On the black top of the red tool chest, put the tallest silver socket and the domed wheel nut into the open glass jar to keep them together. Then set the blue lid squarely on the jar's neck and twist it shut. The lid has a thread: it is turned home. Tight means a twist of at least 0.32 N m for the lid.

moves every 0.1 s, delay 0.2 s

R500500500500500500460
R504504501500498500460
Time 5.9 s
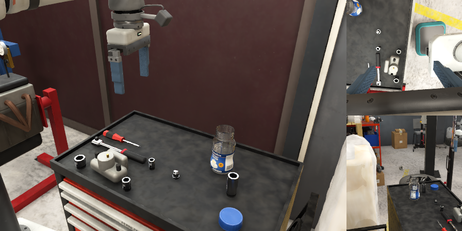C528 R479568407500600499464499407110e423523334

R511511502500494500460
R519519503500490500500
R526526504500487500500
R531530506500484500500
R534533506500482500500
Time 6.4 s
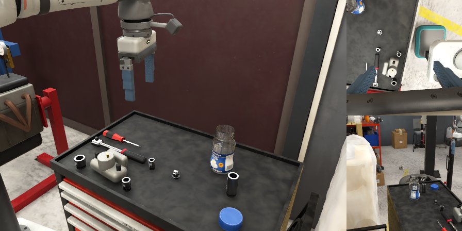C528 R485574408500600499474499403110e425523336

R535535506500482499465
R535535506500482499500
R534534506501481500500
R535535507501481500500
R535535506500482499500
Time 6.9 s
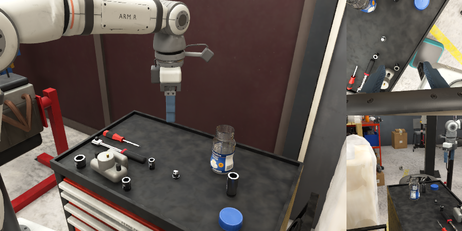C528 R503592411500600499507499400068e436526345

R535535506500482499500
R535534506500481499500
R535534506500481500500
R535534506500482500500
R534535506501482499500
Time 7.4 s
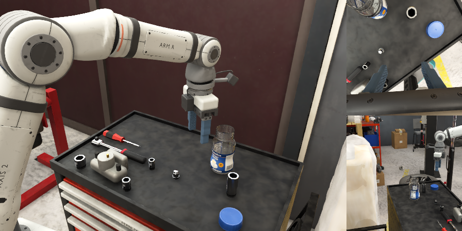C528 R523613415499600499544500410065e454534357

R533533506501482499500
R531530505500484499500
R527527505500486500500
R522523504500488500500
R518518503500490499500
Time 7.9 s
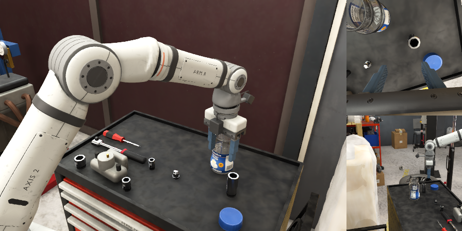C528 R539629418500600500568500426065e466544364

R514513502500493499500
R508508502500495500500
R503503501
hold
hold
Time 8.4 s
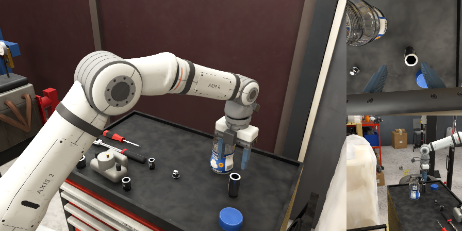C528 R547637419499600500578500437065e474551368

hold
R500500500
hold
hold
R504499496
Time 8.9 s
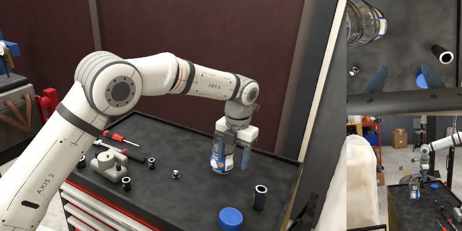C528 R547636419500600500578500437065e474551368

R509499491
R516498486
R522498481
R524499479
R524500478
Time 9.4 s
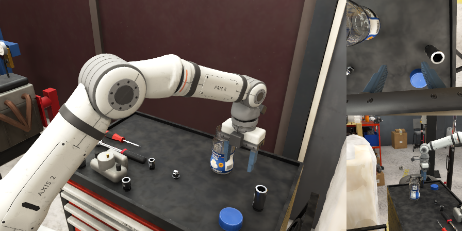C528 R552636415500600500578500437065e476552366

R522501481
R519504484
R514506488
R508508492
R504506495
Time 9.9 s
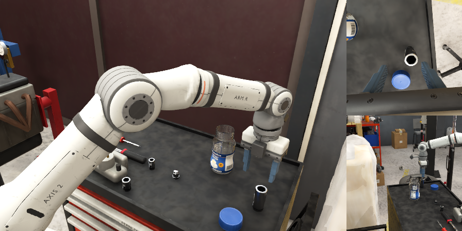C528 R564637405499600500578500437065e484557362

R501503498
hold
hold
hold
hold
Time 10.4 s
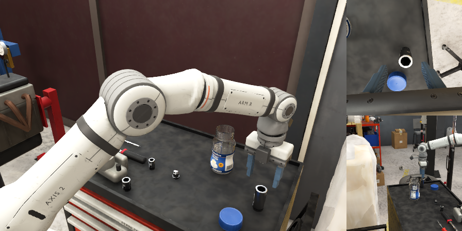C528 R565639403499600500578500437065e485558362

R501507499500500499481
R502515499
R502520499
R502521499
R501517499
R500513500
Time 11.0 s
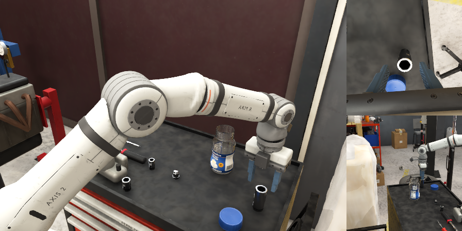C528 R565644403500600500578500437053e486559362

hold
R499502500
hold
hold
R500499500500500500460
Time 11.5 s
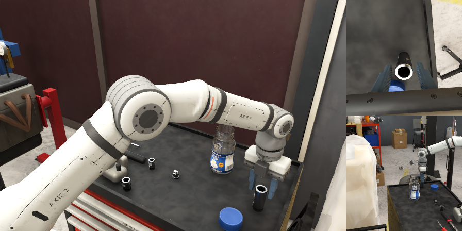C528 R566650403500600500578500437046e487561363

R500499500500500500460
R500500500500500500460
R500500500500500500460
hold
hold
R500498500
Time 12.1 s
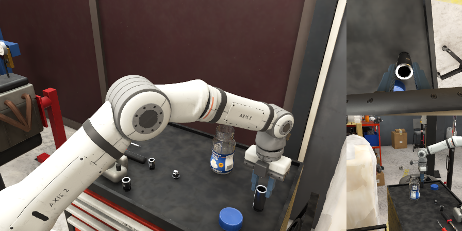C528 R566650403500600500578500437032e487561363

R500490501500499500500
R499479501500498500500
R497467503500497500500
R496458507500496500500
R494452514500494500500
R491450519500494500500
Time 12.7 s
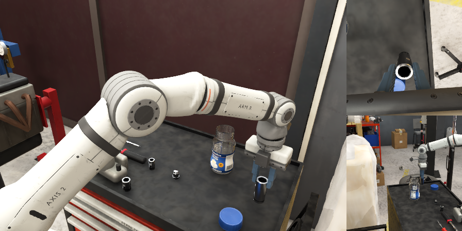C528 R565638405500600500580500440032e484558362

R488453526500494500500
R486457531500494500500
R484462537500494500500
R481466540500494500500
R480471542501494500500
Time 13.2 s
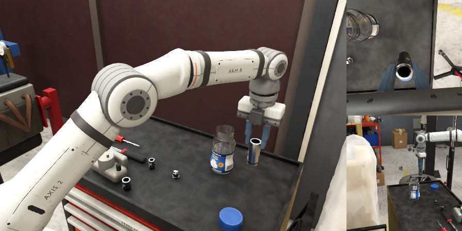C528 R558614419500600499587500450032e480557368

R481475543501494500500
R481480540501494500500
R482485537501494499500
R484492531502495498500
R487500525502495498500
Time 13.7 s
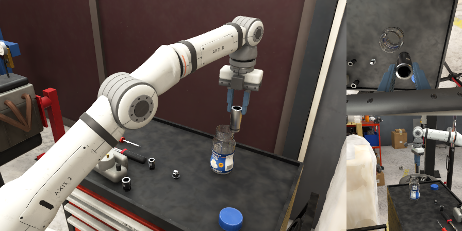C528 R548601441501600501592499460032e480568382

R492507516501496499500
R497511509500497501500
R500508503
hold
hold
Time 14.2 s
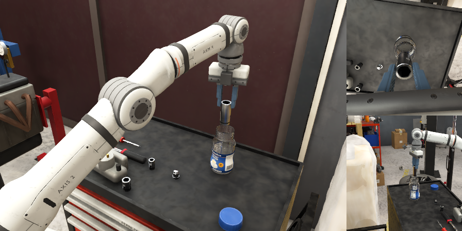C528 R544604449502600502594499466032e478570386

hold
R501508500499500500500
R503517500498500501500
R503524501
R502527501499500501500
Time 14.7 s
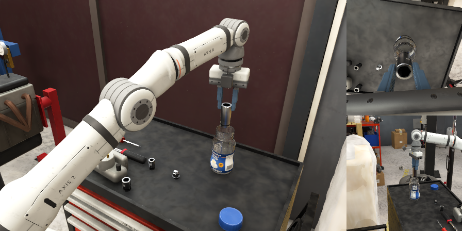C528 R545607449501600501594499466032e478571386

R499526500
R499523500
R500519500
R500514500
R500507499
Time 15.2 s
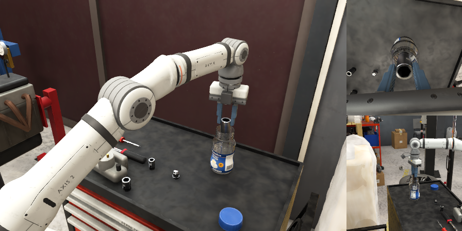C528 R545621449500600500594500466032e478570385

hold
hold
hold
R500499500500500500519
hold
hold
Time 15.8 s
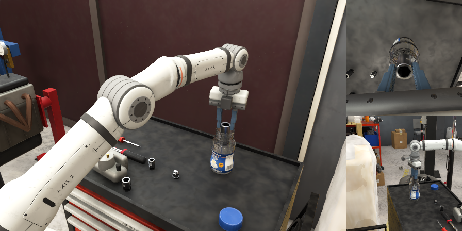C528 R545624449500600500594500466032e478569385

R499500500
hold
hold
R500498500
R498490500
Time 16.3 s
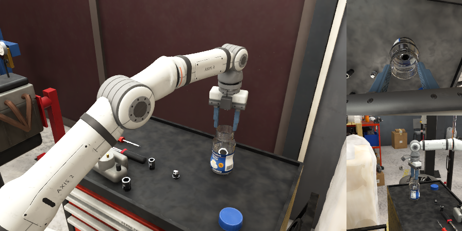C528 R545624449500600500594500466051e478569385

R494483498500498500500
R481481494500494500500
R468485490500491500500
R457496487500488500500
R451508486500485500500
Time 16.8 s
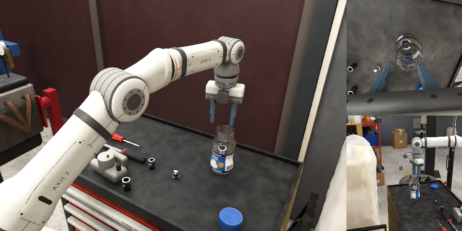C528 R540617447500600500596500471051e475564383

R451518486500484500500
R453524486500484500500
R459533488499483501500
R467539490499483501500
R477541493500484500500
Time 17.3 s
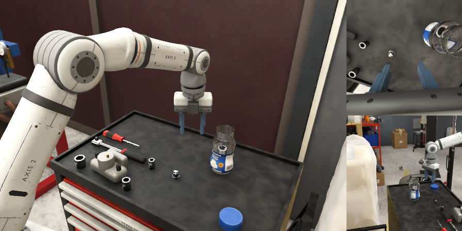C528 R513627439500600500600500502051e455542371

R484539495500486500500
R490535497500489500500
R495530499500491500500
R498523499500493500500
R499517499500495500500
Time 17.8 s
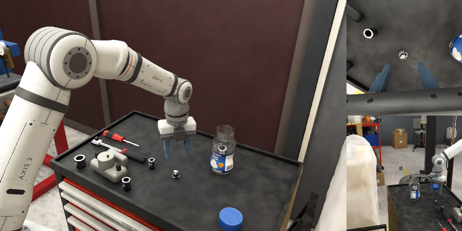C528 R505647437500600500596500526051e454542373

R500509499
hold
hold
hold
R500508501500500500487
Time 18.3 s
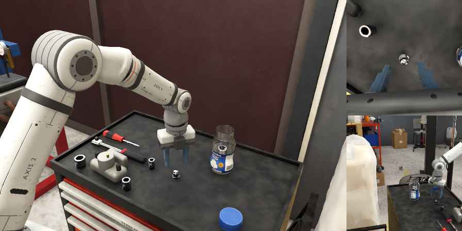C528 R505651436500600500595500531051e455543375

R499517502
R499523501
R499523501
R499519500
R500514500
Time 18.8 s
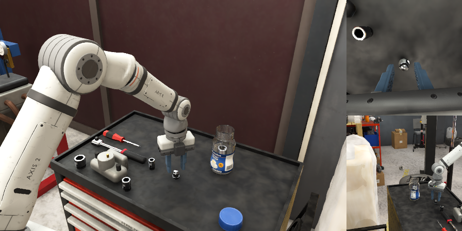C528 R505659437500600500595500531038e456546377

R500507500
hold
hold
R500500500
R500500500500500500463
hold
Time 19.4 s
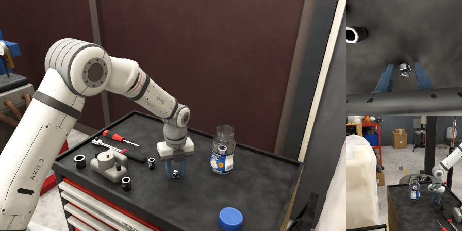C528 R504664437500600500595500531038e458548379

hold
hold
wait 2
R500498500
R500490500500499500500
R500480500500498500500
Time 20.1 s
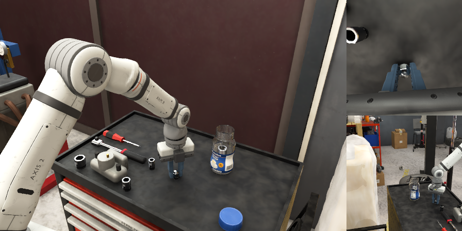C528 R504664437500600500595500531021e458548379

R501469500500496500500
R502460500500495500500
R506453501500494500500
R511449503500493501500
R518449505500493500500
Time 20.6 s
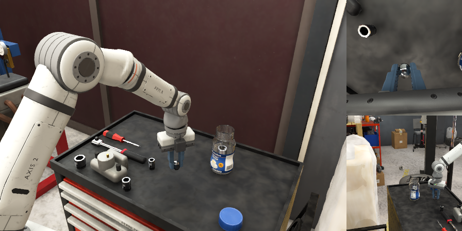C528 R505651437500600500593500536021e455544375

R524452506500492500500
R530457509500492500500
R536462511500493500500
R542470512500493500500
R544476512500493500500
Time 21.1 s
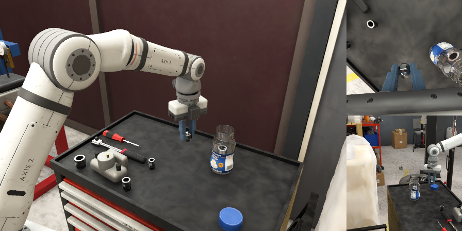C528 R517623441500600500587500549021e459545373

R543482512500494499500
R539488511500494499500
R533497509500494500500
R526506508500494500500
R516512505500495499500
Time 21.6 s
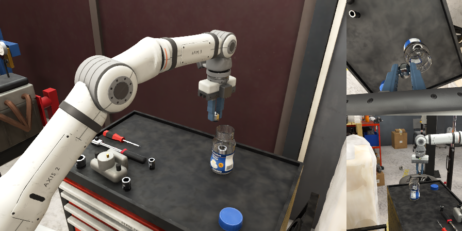C528 R537613447500600500581500558021e471559381

R508512502500497499500
R502507500
hold
hold
hold
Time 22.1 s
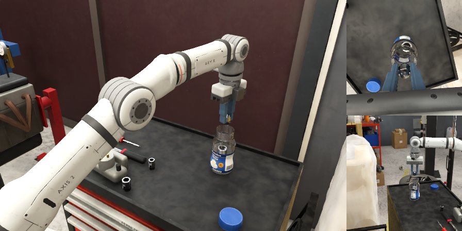C528 R545617449500600500577500564021e478570385

hold
hold
R499508501
R498516502
R498521502
R499521501
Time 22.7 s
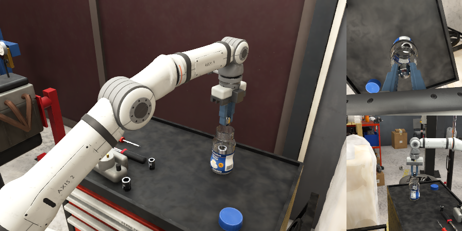C528 R545620449500600500577500564021e478570385

R500518500
R500513499
R500507500
hold
hold
